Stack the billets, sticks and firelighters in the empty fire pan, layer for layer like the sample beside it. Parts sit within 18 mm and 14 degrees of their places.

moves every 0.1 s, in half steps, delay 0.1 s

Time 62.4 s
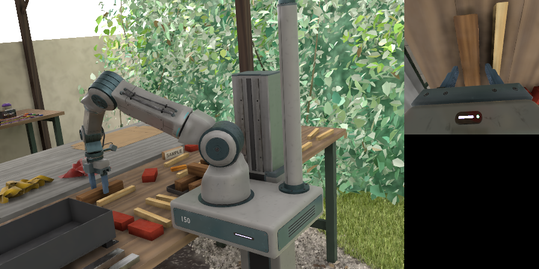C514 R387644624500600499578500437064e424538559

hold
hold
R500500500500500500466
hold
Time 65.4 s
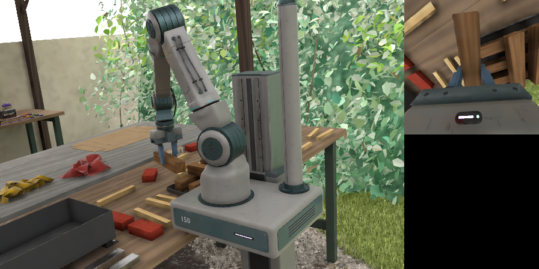C514 R460617614500600500586500551040e474492557

R583506490499470498500
R575512490500480500500
R555518493500488500500
R533524496
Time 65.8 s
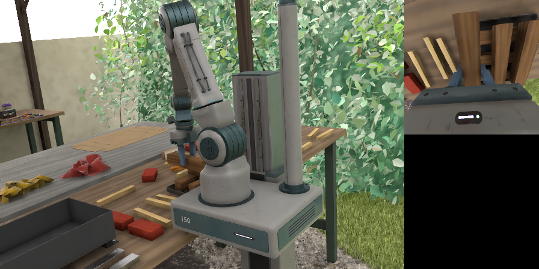C514 R478618612500600499572501569040e483490558

hold
R502506499
R500498500
hold
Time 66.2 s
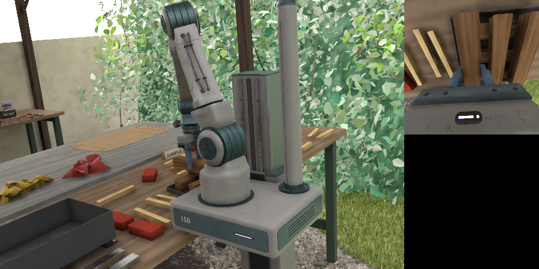C514 R482622612500600499571500571040e483491561

hold
hold
R498518501
R495538503
R498550504500502500500
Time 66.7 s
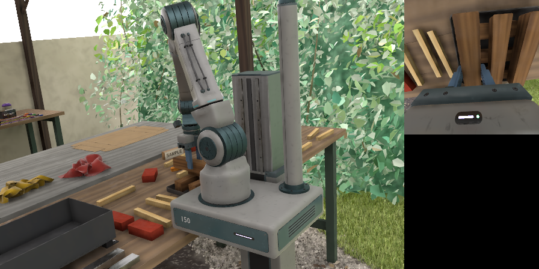C514 R482623612500600499571500571040e482492562

R498548501
R500538500
R500528500502500499510
hold
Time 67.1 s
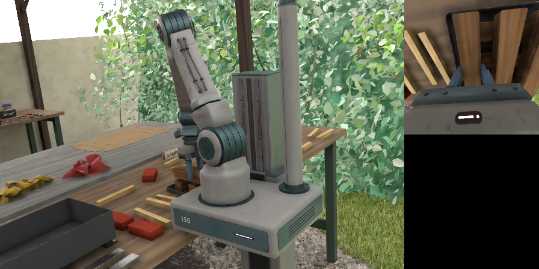C514 R481633612500600499571500570040e478496571

hold
R500504500
hold
hold
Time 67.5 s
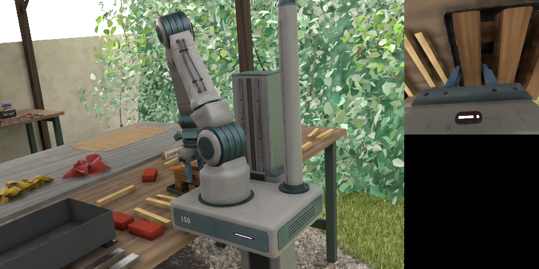C514 R481635612501600500571499570050e478497572

hold
R500476500
R497452499500500500494
R486430500500496500500
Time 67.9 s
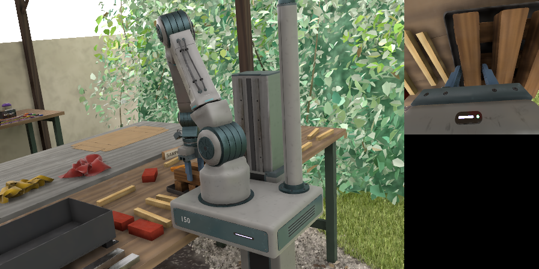C514 R481632612501600500571500570050e478496571

R472422504500492500500
R455434507500480500500
R446456508500468500500
R444476509498462501500
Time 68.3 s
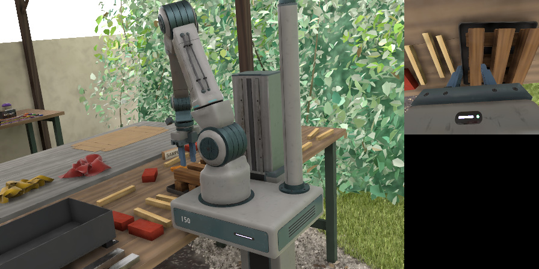C514 R474617613501600500563500577044e481491558

R446486508498462501500
R449492509500462500500
R448496507500462500500
R450500508500462500500
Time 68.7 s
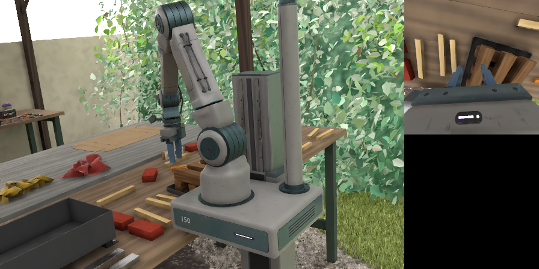C514 R463614615501600500540500592044e480491557

R450502508500462500500
R450504508500462500500
R449504509500462500500
R449506506500462500500
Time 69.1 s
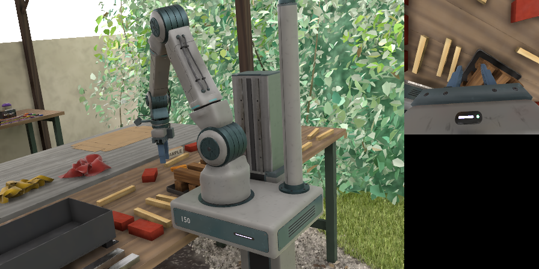C514 R453615617501600500513500599044e475493559

R449508506501462502500
R450508508501460502500
R452508510500460500500
R450508508500462500500
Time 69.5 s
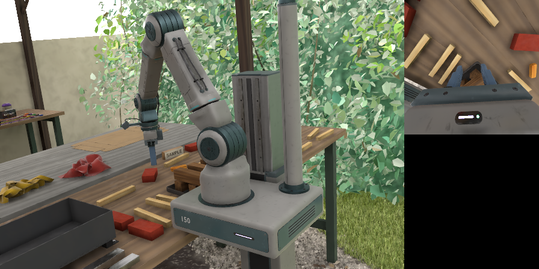C514 R442617618501600500484500599044e471495562

R450510508500464500500
R450510508500462500500
R450510508500462500500
R450508508501462502500
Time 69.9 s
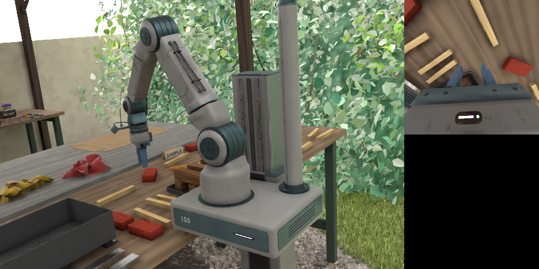C514 R431619620501600500457501590044e466499566

R452508507501462502500
R450508508500462500500
R446508508500462500500
R440508510500466500500
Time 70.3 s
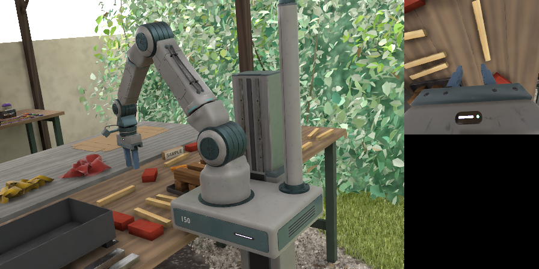C514 R421620622501600500434500575044e462503569

R437506509500472500500
R446504508501482502500
R458502505501492502500
R476500503
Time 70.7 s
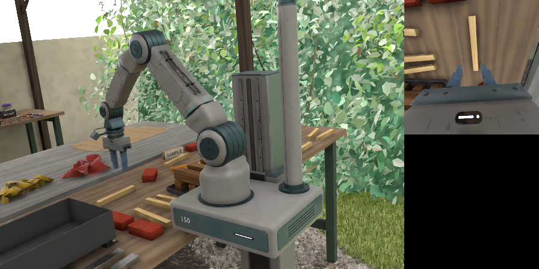C514 R409622623500600500422500562044e457508572

hold
hold
hold
hold
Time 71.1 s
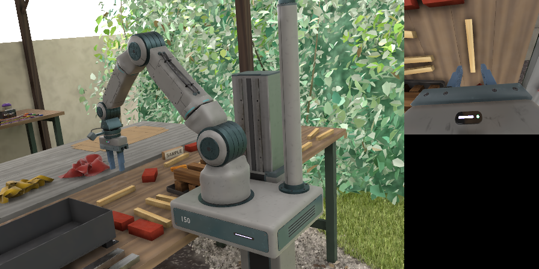C514 R407622624500600501421500562044e455509573

R496522493
R490546488
R485570484
R485582484
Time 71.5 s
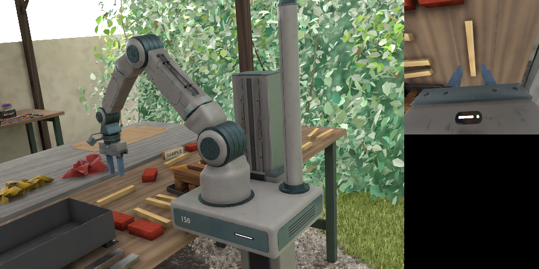C514 R406628622500600500422500562044e453511573

R491582489
R495570496
R499552498
R500534500
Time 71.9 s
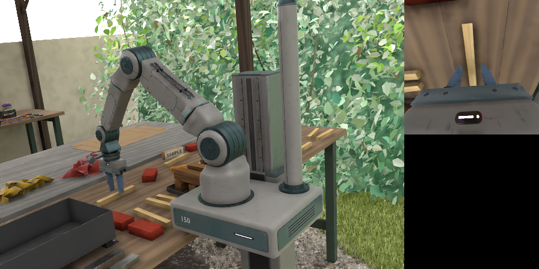C514 R404644620500600500422500562044e447520577

R500516500
hold
hold
R500500500500502500469
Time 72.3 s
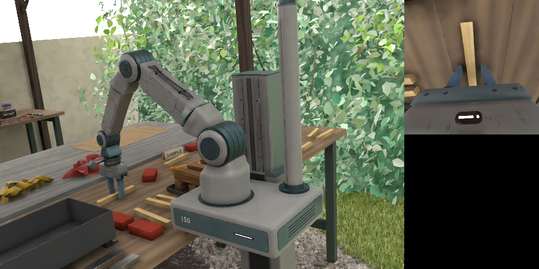C514 R404647620500600500422500562044e445522579

hold
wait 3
R499500498500500500493
hold
hold
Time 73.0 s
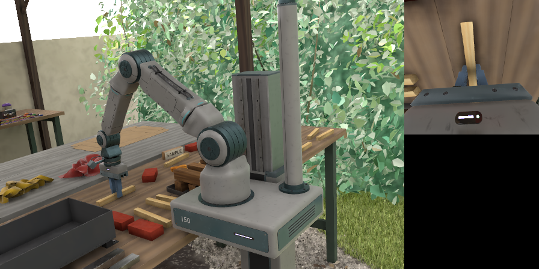C514 R404647620500600500422500563019e445522579

hold
R502476499
R501450494
R503426479
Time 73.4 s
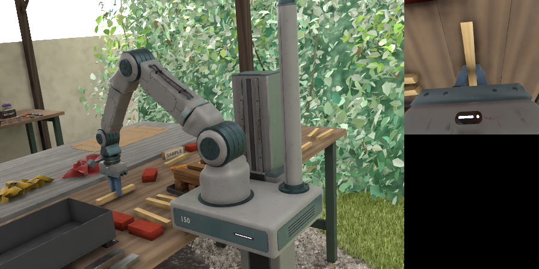C514 R404644620500600501422500563019e446521578

R507418460
R510420434500502500500
R513432413499504498500
R515446400499504498500
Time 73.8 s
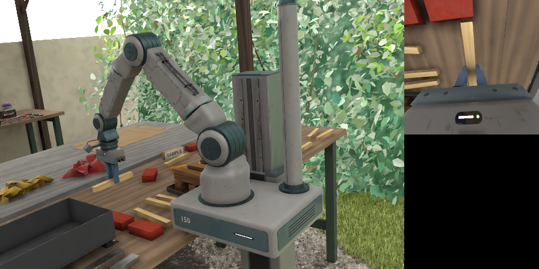C514 R405628610500600501423499563019e452509569

R516456395499504498500
R517462392500504500500
R517466389500504500500
R517470389499504498500
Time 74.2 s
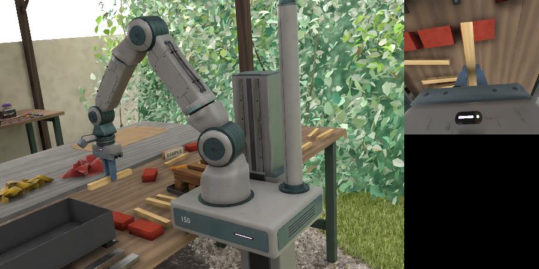C514 R409619587500600501425499566019e459498554

R514474389497506499500
R514478389
R516478388500504500500
R518480387500504500500
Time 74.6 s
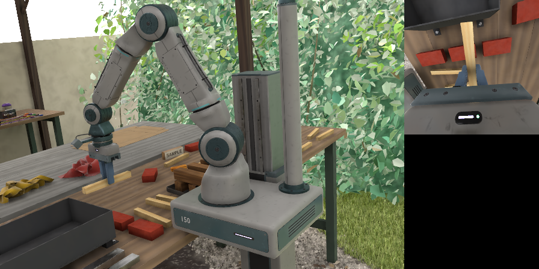C514 R412614564500600500427500568019e468492542

R518482387499504498500
R516484388499504498500
R515486386500504500500
R515490386498504501500
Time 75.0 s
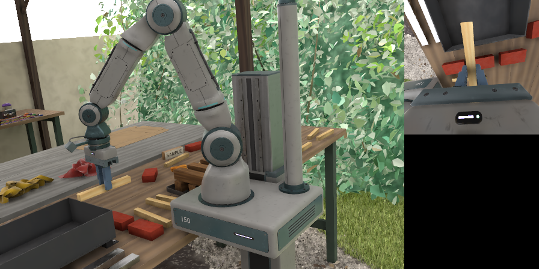C514 R416610540501600501429500571019e476488533

R517494389497504499500
R514498403499504498500
R511504417500502500500
R508510438
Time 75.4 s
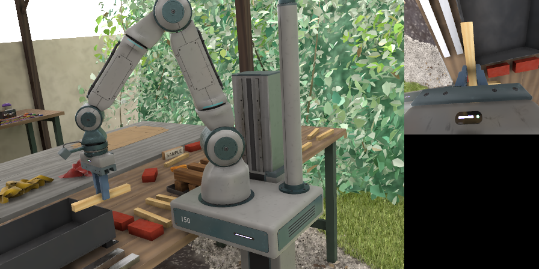C514 R419609518501600501431500573019e480487527

R506514461
R504510481
R501504494
hold
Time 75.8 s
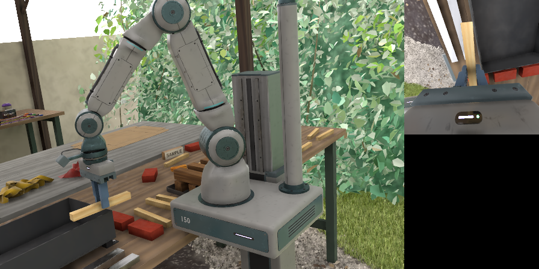C514 R420611511500600501431500572019e478487525

hold
R500500500
hold
B496500500
B489500500
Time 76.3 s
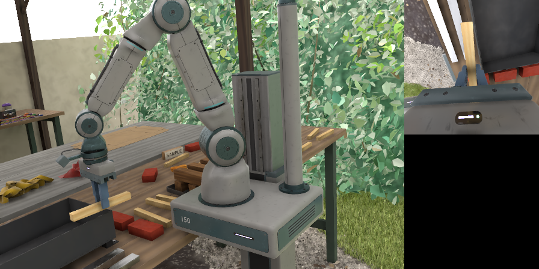C514 R420611511500600501431500572019e478487525

B480500500
B472500500
B464500500
B457500499
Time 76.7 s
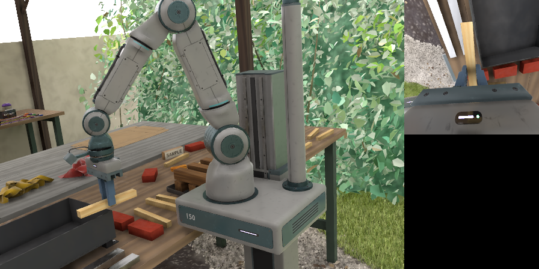C514 R425611516500600501431500572019e483487530

B451500499
B445500499
B440500500
B436500500
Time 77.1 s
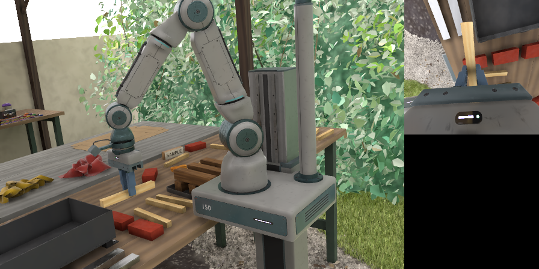C514 R438611532500600501431500573019e496487546

B432500500
B429500500
B427500499
B427500499
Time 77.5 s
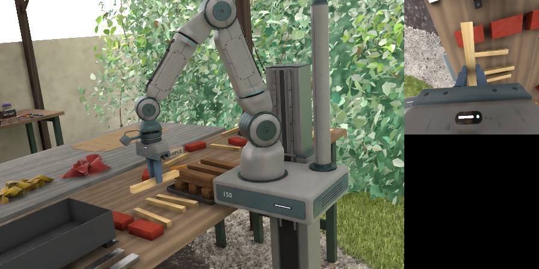C514 R456611554500600501431500573019e514487568

B427500499
B428500500
B429500500
B432500500
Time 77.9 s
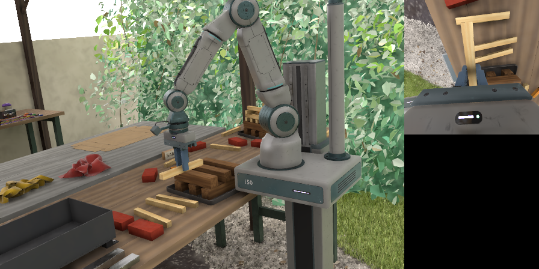C514 R476611578500600501431500573019e534487591

B437500500
B442500500
B447500499
B452500499
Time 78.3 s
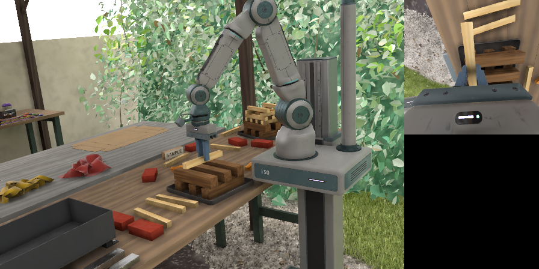C514 R493611599500600500431500573019e551487612

B459500500
B466500500
B474500500
B483500500
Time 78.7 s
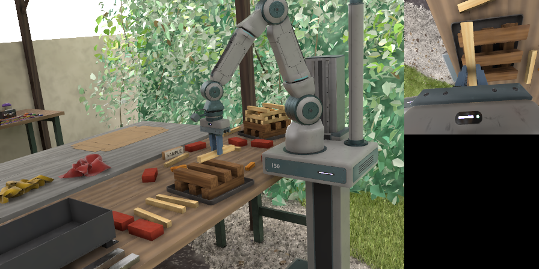C514 R504611613500600500431500573019e562487626

B491500500
hold
hold
hold
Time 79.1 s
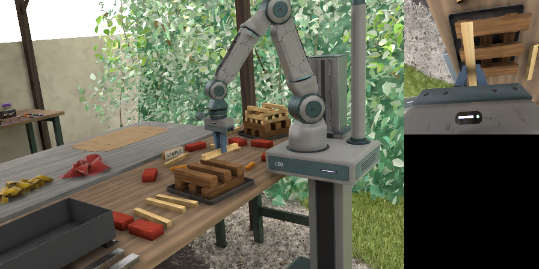C514 R508611616500600500431500573019e566487630

R502520492500498500500
R504542483500496500500
R503558482
R501560487500498500500
